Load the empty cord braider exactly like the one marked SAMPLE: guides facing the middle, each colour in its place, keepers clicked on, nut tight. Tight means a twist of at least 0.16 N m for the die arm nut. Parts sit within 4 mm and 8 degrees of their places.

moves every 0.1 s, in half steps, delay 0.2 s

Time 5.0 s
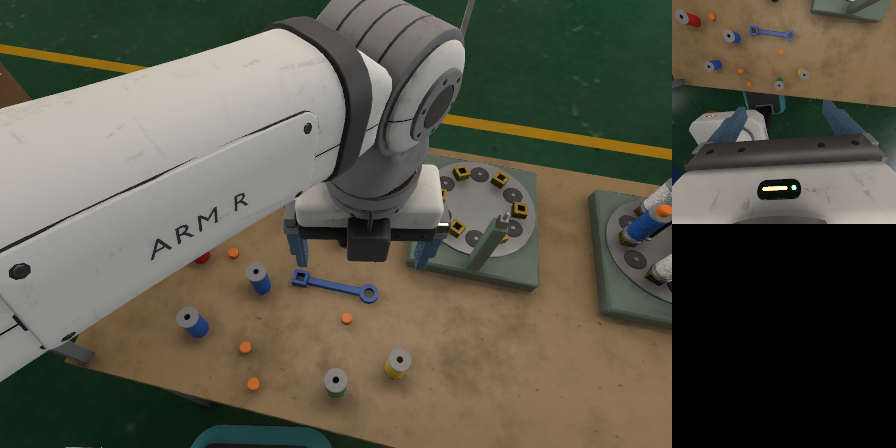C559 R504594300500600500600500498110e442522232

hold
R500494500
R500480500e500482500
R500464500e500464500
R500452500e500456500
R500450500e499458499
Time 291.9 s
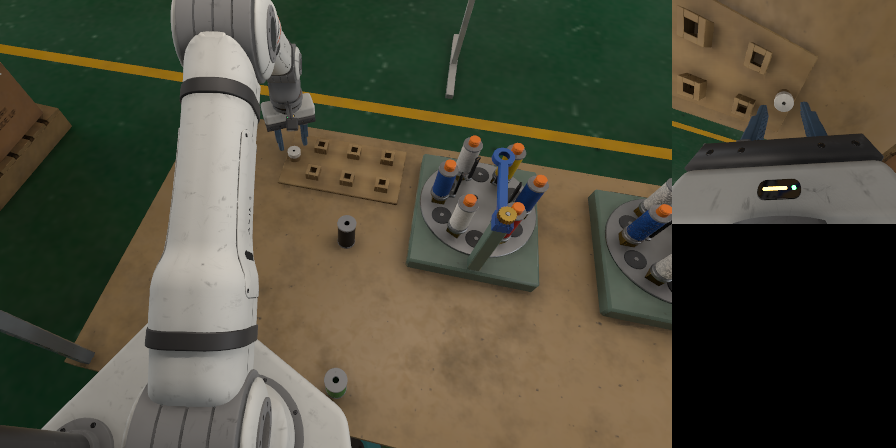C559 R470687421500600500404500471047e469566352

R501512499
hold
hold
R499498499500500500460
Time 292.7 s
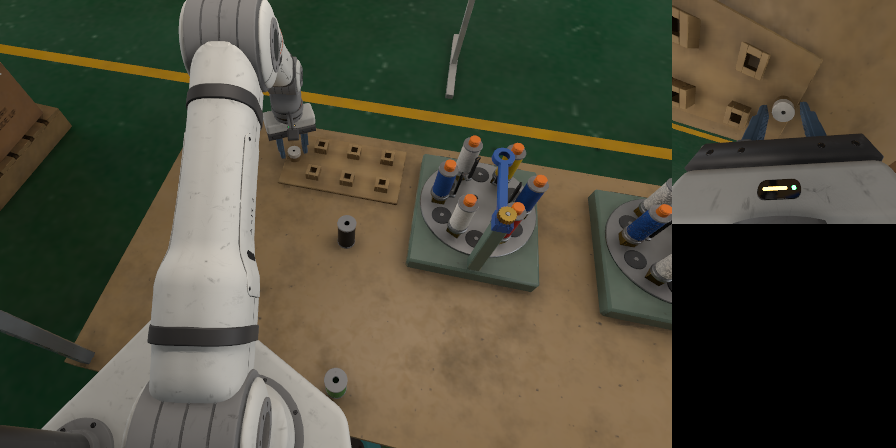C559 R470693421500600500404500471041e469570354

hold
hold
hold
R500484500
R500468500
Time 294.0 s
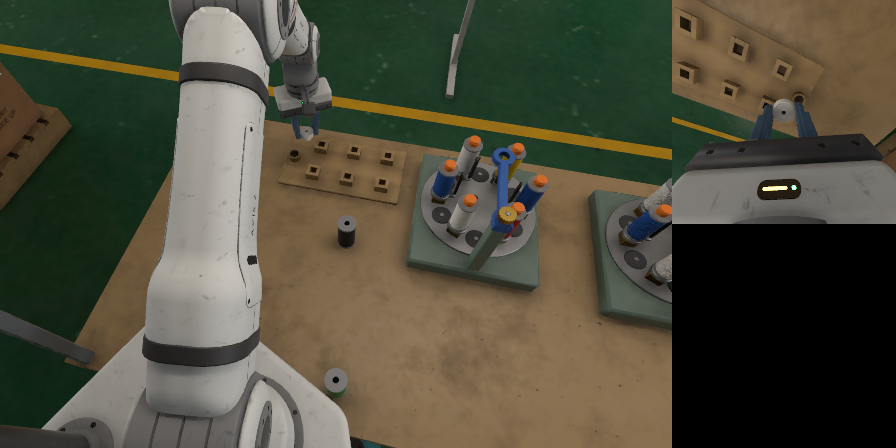C559 R482671416499600500404499471031e475553346

R618430452
R618430452
R620430453
R620430453
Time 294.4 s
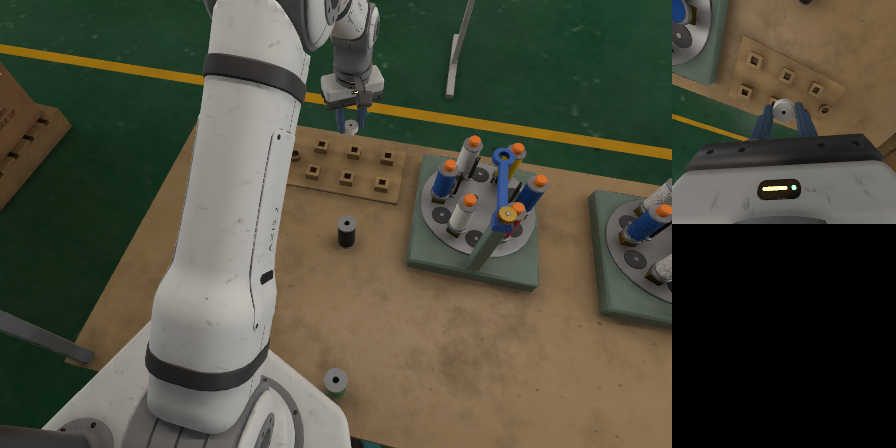C559 R507656406500600500404500471031e487542336

R620430453
R618432452
R618444452499500499500
R618458452
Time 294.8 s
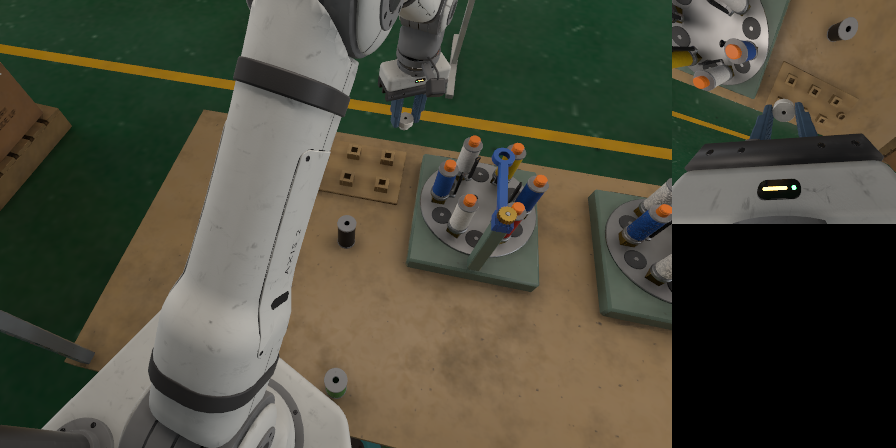C559 R533641396499600500404500471031e498534325

R618480455
R615500455
R604520460499500499500
R587534465
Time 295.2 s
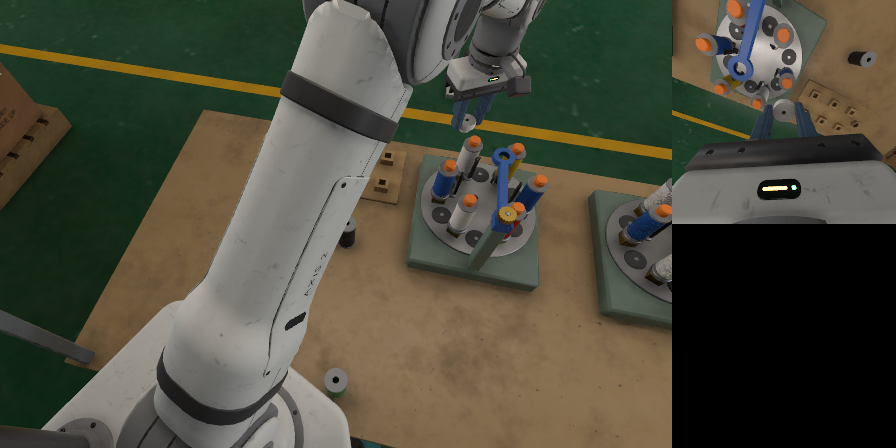C559 R559633386500600500404500471031e508534318

R558534477
R530524489
R510512496
R501502499
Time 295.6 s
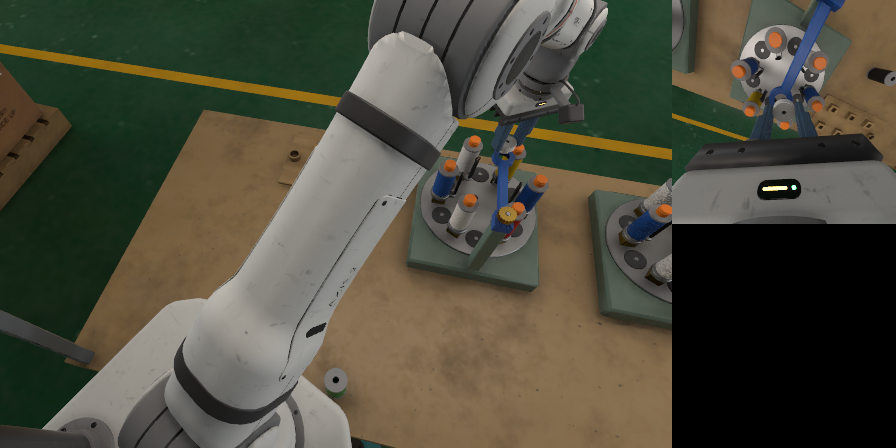C559 R575640379500600499404500471031e519540317

hold
hold
R500502500
R500508500
R500516500
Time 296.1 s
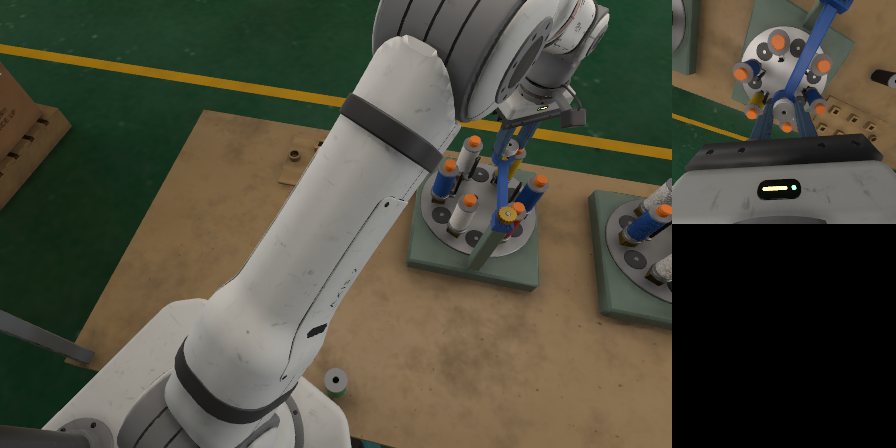C559 R576641379500600499404500471031e520541317

R499522499
R499520499
R500514500
R500506500
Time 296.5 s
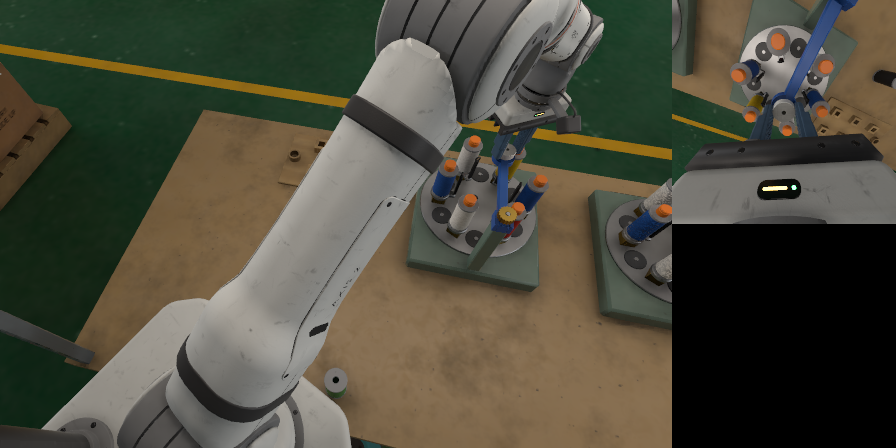C559 R576645379500600499404500471031e520542318

hold
hold
R500504500500500500516
hold
hold
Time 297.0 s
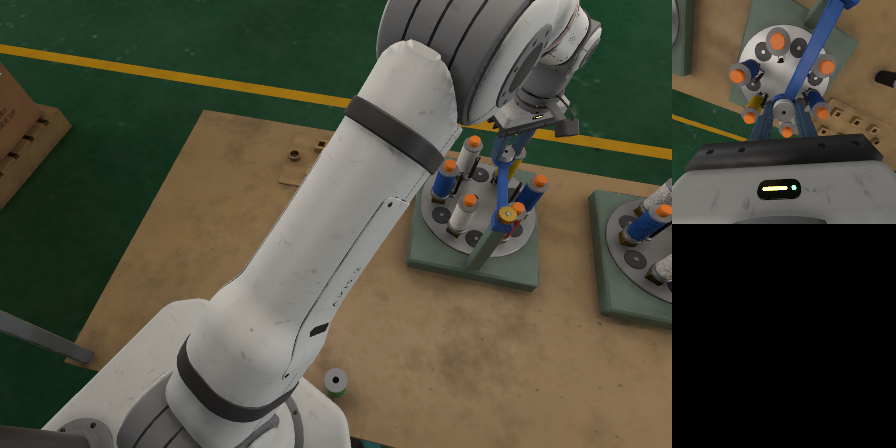C559 R576645379500600499404500471031e521543318

hold
hold
hold
hold
hold
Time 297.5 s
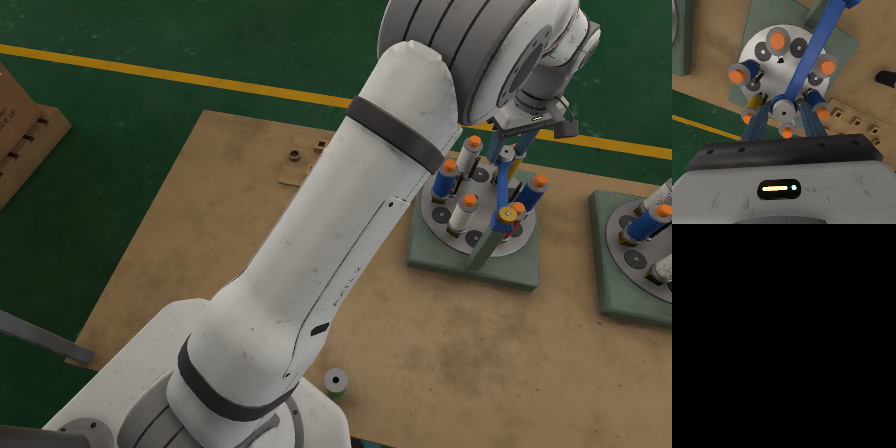C559 R576646379500600499404500471047e521543318

R500478500
R499454499
R496426496
R492408491
R483396481
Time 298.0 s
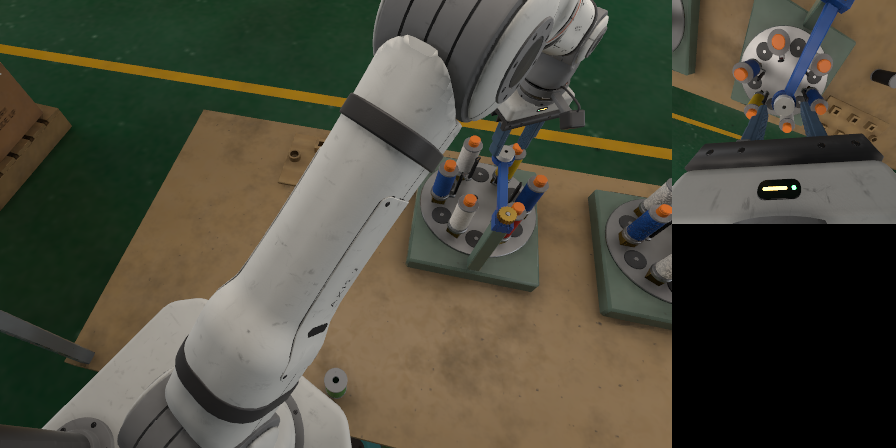C559 R575640379500600499404500471047e520541317

R472396469499500501540
R464398460499500501540
R458400454500500500540
R457402453500500500540
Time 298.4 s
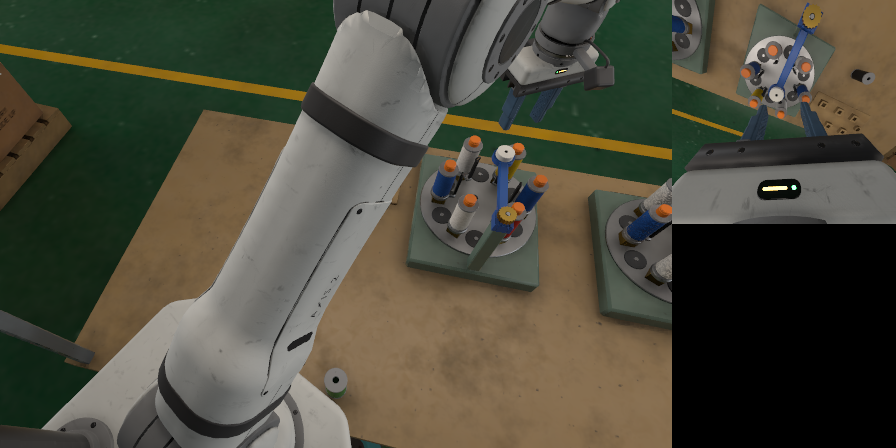C559 R571618374500600499404500471047e513531310

R456408451500500500540
R456438451500500503540
R457472453500500503533
R461506457
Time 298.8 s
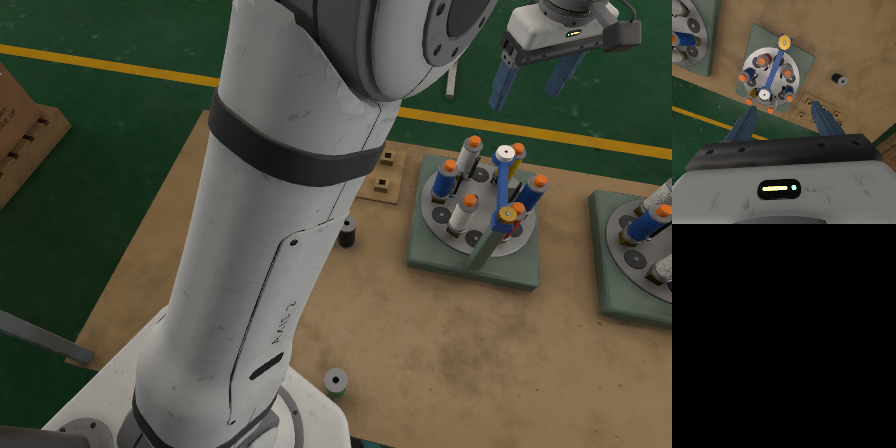C559 R562598364501600500404501471082e502519298

R464526460
R473534470
R484530482
R493516493
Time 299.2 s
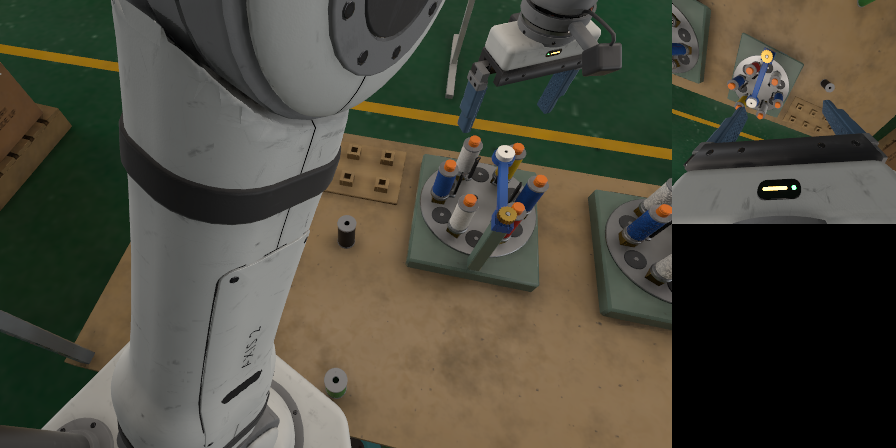C559 R554600355500600500404500471110e495513290

hold
hold
R500500500
hold
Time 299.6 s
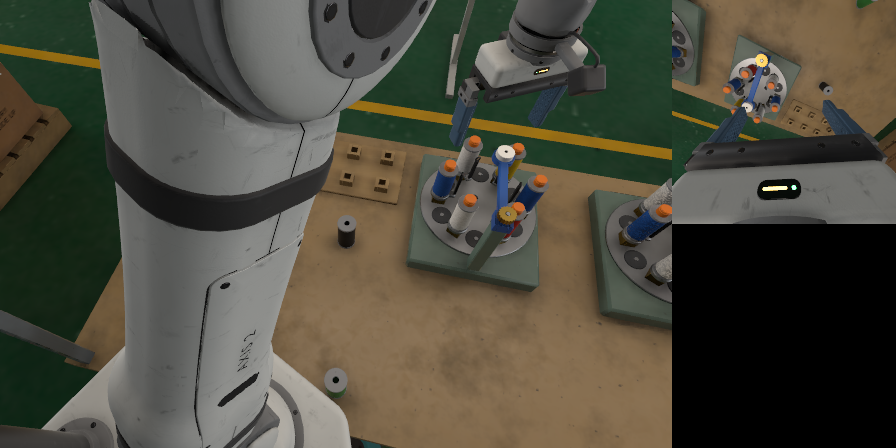C559 R552603353500600500404500471110e494512288

hold
hold
hold
hold
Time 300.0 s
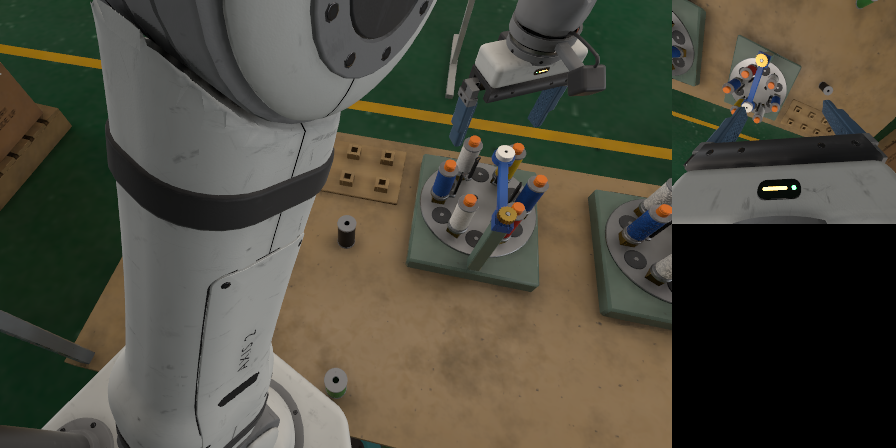C559 R552603353500600500404500471110e494512288

hold
hold
hold
hold
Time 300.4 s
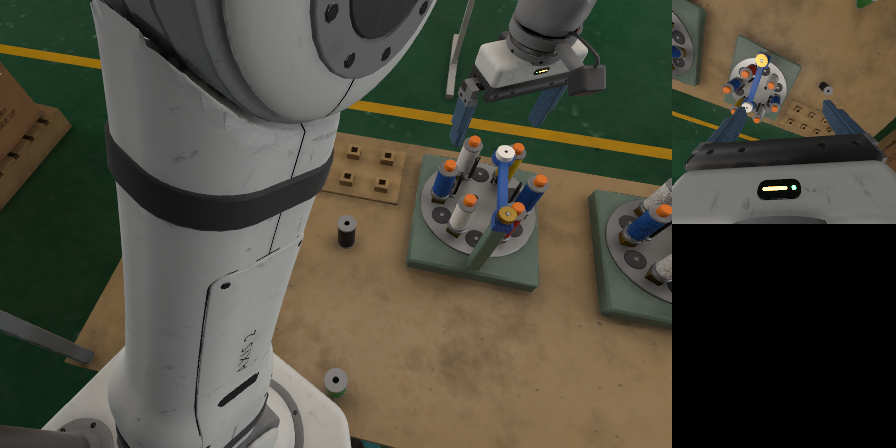C559 R552603353500600500404500471110e494512288

done
